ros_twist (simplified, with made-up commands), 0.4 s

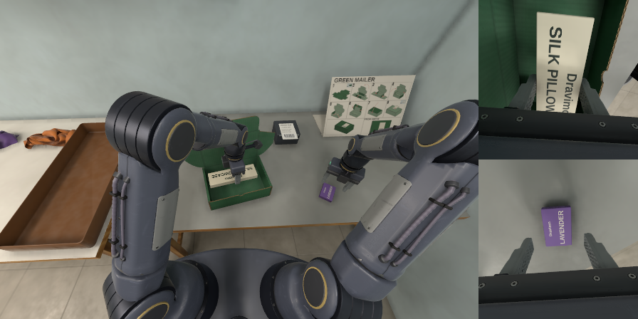R 421 -386 79, 0 0 -100, -49 -87 0, 72. L 446 15 112, -1 0 -100, -97 -26 1, 57. Base. Head 0 52. Camera 48 -2 721, 61 0 -79, 0 -100 0

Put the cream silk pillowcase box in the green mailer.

right_twist: {linear: {x: 0.000, y: 0.001, z: 0.000}, angular: {x: 0.00, y: 0.00, z: 0.00}}
right_gripper: {position: 0.072}
left_twist: {linear: {x: 0.003, y: -0.008, z: 0.000}, angular: {x: 0.00, y: 0.00, z: 0.00}}
left_gripper: {position: 0.053}
cmd_vel: {linear: {x: 0.000, y: 0.000}, angular: {z: 0.000}}
head: {pan: 0.00, tilt: 0.00}
